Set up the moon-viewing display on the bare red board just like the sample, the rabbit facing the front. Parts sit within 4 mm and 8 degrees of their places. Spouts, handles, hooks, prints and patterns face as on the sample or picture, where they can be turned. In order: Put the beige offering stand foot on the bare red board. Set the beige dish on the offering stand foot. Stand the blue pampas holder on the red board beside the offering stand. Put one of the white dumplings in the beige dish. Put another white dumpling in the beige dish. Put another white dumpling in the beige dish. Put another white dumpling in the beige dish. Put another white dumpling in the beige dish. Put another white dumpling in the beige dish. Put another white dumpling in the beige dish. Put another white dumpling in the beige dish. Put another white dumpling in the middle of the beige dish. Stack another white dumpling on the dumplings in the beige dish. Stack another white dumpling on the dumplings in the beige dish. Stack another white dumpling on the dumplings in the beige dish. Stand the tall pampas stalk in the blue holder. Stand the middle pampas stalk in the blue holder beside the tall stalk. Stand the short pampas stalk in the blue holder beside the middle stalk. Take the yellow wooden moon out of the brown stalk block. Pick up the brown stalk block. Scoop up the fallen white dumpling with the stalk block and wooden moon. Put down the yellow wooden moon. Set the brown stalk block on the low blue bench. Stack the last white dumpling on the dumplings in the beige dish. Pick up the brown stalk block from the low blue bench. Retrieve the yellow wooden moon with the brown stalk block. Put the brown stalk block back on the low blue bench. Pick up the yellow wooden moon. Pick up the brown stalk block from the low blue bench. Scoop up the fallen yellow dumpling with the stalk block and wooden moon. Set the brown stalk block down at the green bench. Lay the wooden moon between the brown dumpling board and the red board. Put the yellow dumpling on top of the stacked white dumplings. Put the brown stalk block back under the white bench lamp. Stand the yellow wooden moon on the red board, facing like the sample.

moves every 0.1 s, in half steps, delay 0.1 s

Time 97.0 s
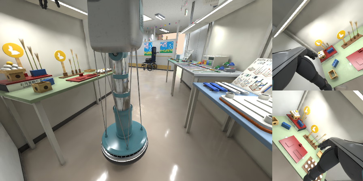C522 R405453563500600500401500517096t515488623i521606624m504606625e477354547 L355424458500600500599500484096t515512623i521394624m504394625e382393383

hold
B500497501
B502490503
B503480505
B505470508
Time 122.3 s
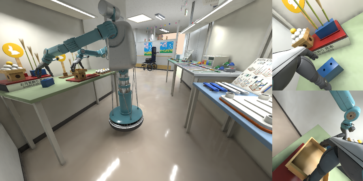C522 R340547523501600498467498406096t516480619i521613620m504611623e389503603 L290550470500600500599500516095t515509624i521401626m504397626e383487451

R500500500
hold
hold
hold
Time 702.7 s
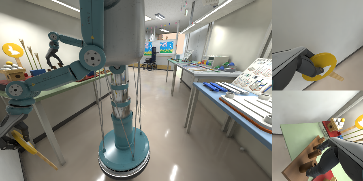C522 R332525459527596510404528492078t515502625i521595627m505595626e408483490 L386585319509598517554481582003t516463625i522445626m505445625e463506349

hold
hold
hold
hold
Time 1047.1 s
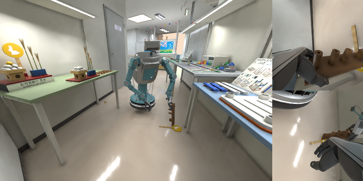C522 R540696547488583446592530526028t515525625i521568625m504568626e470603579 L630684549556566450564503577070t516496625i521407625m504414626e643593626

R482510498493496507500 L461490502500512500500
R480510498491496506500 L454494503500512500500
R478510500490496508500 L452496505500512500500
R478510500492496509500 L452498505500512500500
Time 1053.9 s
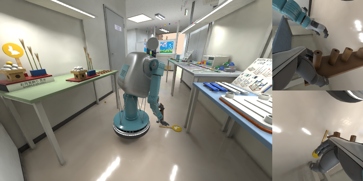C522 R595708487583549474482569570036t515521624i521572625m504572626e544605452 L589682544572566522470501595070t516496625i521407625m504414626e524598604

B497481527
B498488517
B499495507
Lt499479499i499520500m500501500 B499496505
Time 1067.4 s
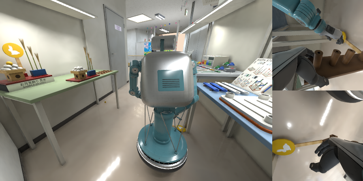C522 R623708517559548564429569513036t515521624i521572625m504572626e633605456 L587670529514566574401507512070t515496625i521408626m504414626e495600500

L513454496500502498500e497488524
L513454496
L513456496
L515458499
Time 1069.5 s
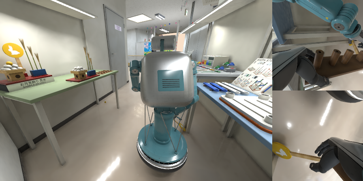C522 R623708517559548564429569513036t515521624i521572625m504572626e633605456 L602637525512568573401505512070t517496625i520407625m504414626e503594512

R513510519 L526470493
R517514526 L520476494
R522520531500498500500 L511486496500500500500
R522520535
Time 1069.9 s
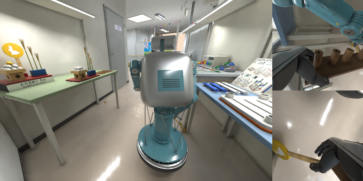C522 R626710521559548564429569513036t515521624i521572625m504572626e633606460 L607631523512568572401505512070t517496625i520407625m504414626e508593513

R522520533 Lt500478499
R519518528
R514514521500498500500
R509510514
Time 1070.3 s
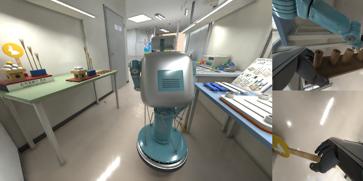C522 R630714528558548565429569512036t515521624i521572625m504572626e632607470 L607630523512568572401505512070t516496625i520407625m504414626e509593513

hold
R502502502 L500498498
hold
hold
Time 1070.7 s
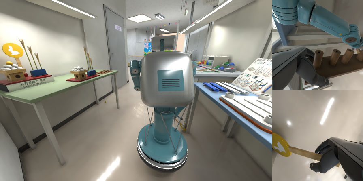C522 R631716529558548566429569512036t515521624i521572625m504572626e631607474 L607630523512568572401505512070t516496625i520407625m504414626e509593513

hold
hold
hold
R499500494t500503500i500497500m500496500
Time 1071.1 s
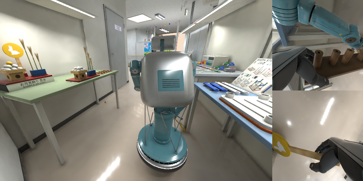C522 R631716529558548566429569512036t515521624i521572625m504572626e631607474 L607630523512568572401505512070t516496625i520407625m504414626e509593513

R498500487500496498500t500505500i500495500m500494500 Lt500478499i500518500
R497500483500494498500i500495500
R497500483t500504500i500495500m500494500
R497500485500496500500t500503500i500495500m500494500
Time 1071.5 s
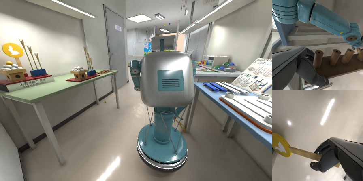C522 R631716527557548567429570510027t515525624i521568625m504567626e632607472 L607630523512568572401505512070t515496625i522407625m504414626e509593513

R498500489t500503500i500501500m500494500
Rt500504500i500502500m500494499 L500500500500500502500
Rt500504500m500494500
Rt500504500m500494500 L500498500
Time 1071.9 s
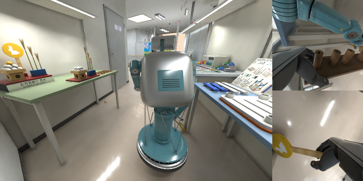C522 R630716525556548568429570509020t515529624i521567625m504560626e632607471 L607631523512569572401504512070t515496625i522407625m504414626e509593513

Rt500504500m500495500
Rt500504500m500494500
Rt500504500
Rt500504500
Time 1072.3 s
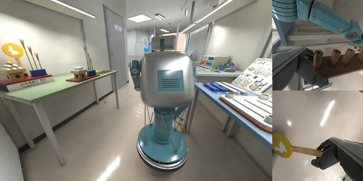C522 R630716525556548568429570509012t515534624i521567626m504553626e632607471 L607630523511569572401504512070t515496625i522407625m504414626e509593513

Rt500504500
Rt500504500
Rt500504500
Rt500504500
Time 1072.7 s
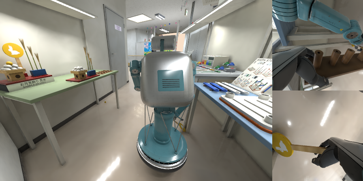C522 R630716525556548568429570509006t515538624i521567626m504550626e632607471 L607630523511569572401504512070t515496625i522407625m504414626e509593513

Ri500499500
Rt500504498i500495499m500498499
Rt501511496i500490498m501496498
Rt502517492i499486496m501494496 L498498500t502479499i498518500m500500501
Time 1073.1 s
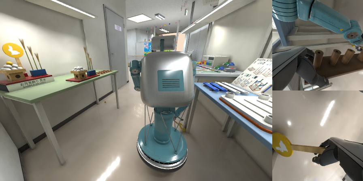C522 R630716525556548568429570509001t516542624i521566625m504550626e632607471 L607630523511569572401504512070t515496625i522407625m504414626e509593513

Rt501516493m501494496 L494500501
Rt500505498i500497499m500497498 L487502504
R502500502t499496502i500502501m499501501 L482504507500502498500
R501500504t498492503i500503502m499503502 L482508509
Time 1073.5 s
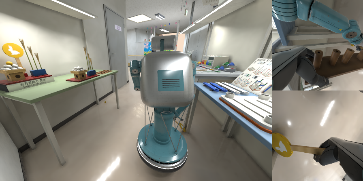C522 R630716525556548568429570509000t517549621i521559624m505547624e632607471 L606631523511569572401504512071t516496625i521407625m504414627e507593513

R502498509500498500500t498495502i500499501 L484512509500502500500
R504496513t498496502i500496500 L488512508500504500500
R507496518t499498501i500494499 L488512508
R508496520i500495500 L493512507498502498500
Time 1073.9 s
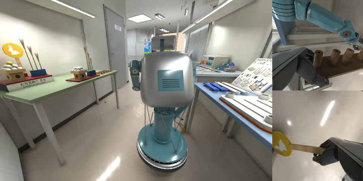C522 R631715527555548568429570508000t516544624i521560625m504550625e633607471 L603633525513568572401505514071t516496625i521407625m504414627e503592514

R508496520500498500500i500496500 L495510505
R507496518i500495500 L497506504500502500500t500479499m500501499
R505498513i500494500 L500502502
R504498509t500503499i500497499m500499499
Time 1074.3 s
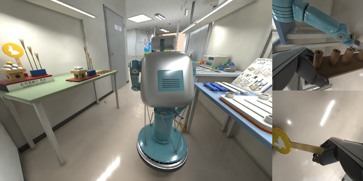C522 R632715531554548569429570508000t516543624i521555626m504550625e634607473 L601635526515569571401505515070t516496625i521407625m504414627e501592514

R503498505t500504499i500498498
Rt500503499i500498498
R500500500t500504499
Rt500504499i500497499
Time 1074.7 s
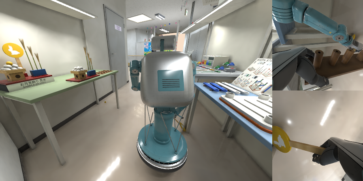C522 R633714532554548569429570508000t515543624i521554626m504550625e634607474 L601636526515569571401505516070t516496625i521407625m504414626e501592514

Rt500504499
R500500500502498500500
R500500500502496498500
R502500502502494498500
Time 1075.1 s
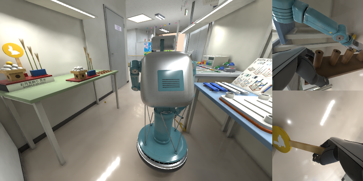C522 R633714532554548569429570508000t515544624i522554626m504550625e634607474 L601636526515569571401505516070t516496625i521407625m504414626e501592514

R500500502504494499500 L502496498
R500500502504492499500 L504496499500502500500
R499498504504490499500 L504494499
R499498504504490499500 L504494499500502500500
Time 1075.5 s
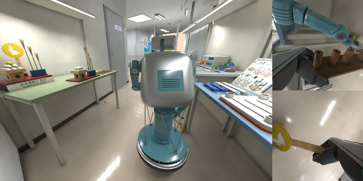C522 R633714533551545573429570506000t515544624i522554626m504550625e634606476 L602635526515569571401505516070t516496625i521407625m504414626e501592514

R500500502504490499500 L507492497500502500500
R502500502504492499500 L509492498500504500500
R501500504504492501500 L508492500
R500500502502494500500 L506492499500502500500
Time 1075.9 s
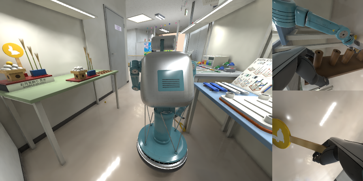C522 R632714534546542578429571504000t515544624i522554626m504550625e635606478 L603634526517569571402505518070t516496625i521407625m504414626e502592515

R500500502502494498500 L504494499500502500500
L505494497
L502496498500502500500
R500500500500498500500 Lt499479499
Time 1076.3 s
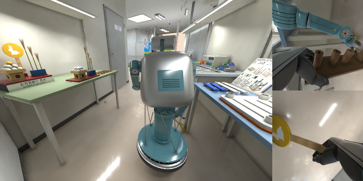C522 R632714534543541581430571502000t515544624i522554626m504550625e635606479 L605633526518569571402505520070t516496625i521407625m504414626e503591516

L500498500
hold
hold
L500502498
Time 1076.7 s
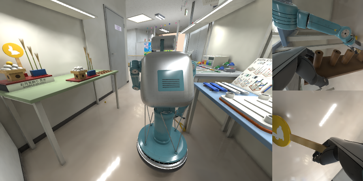C522 R632714534542541581430571501000t515544624i522554626m504550625e635606479 L605633526518569570402505520070t514496624i521407625m504414626e503591516

L501504496
L501506494
L503506495
L505504495
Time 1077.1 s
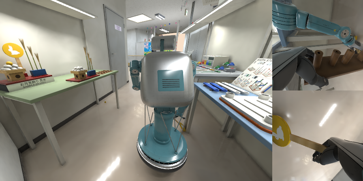C522 R632714534542541581430571501000t515544624i522554626m504550625e635606479 L605634525518569570402505520070t514496624i521407625m504414626e503591515

L507500497
L509498498t502479499
L509498498
L509496498
